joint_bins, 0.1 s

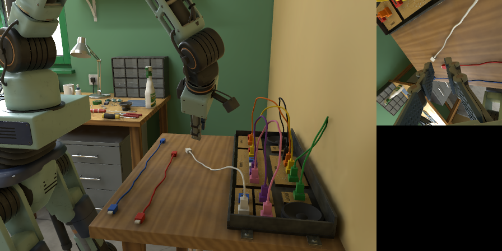R joints 20 36 9 109 38 59 -30, 456 70 136, -11 64 -76, -21 -77 -61, 24. Torso joints 422. Base. Camera 567 -712 384, -17 94 -29, 98 17 -1

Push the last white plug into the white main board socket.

116 133 125 123 130 136 164 44 128 128 128 128
